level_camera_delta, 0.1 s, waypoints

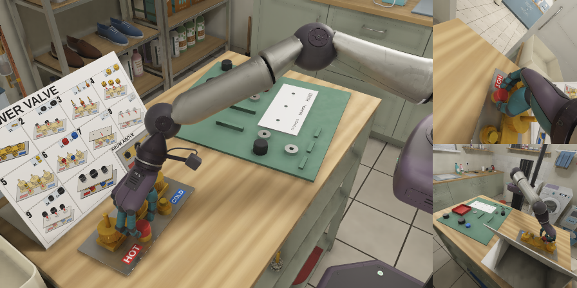R -165 670 525, 0 100 0, -59 0 -81, 33, tips 15 21 124, 24 69 125, 5 70 125, -10 43 55, -22 42 51. Base. Camera 1577, 0 64 77, 100 0 0

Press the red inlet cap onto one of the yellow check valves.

R539473539500510500514t500494500i500508500m501507500r500497508l501498507 B500499500
